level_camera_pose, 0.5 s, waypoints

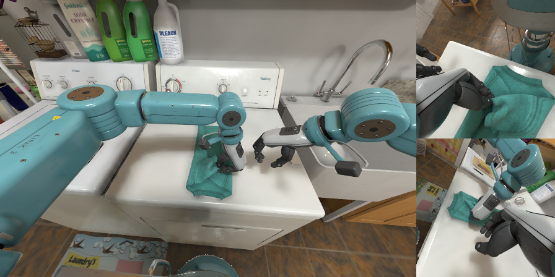R 171 333 232, 1 100 -1, -82 1 57, 22, tips 15 28 124, 21 65 125, 4 66 125. L 44 408 258, -42 88 21, -79 -47 39, 0, tips 13 -43 124, 24 -49 125, 5 -51 125. Base. Camera 1356, 0 72 70, 100 0 0
R543583308501600499418501557022t500500500i500500500m500500500 L511602314458588521421453539000t500500500i500500500m500500500 B500500500

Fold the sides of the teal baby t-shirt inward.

R543583308501600499418501557023t500499500 L513602316475596511411473537025t502516500i497483499m499484500
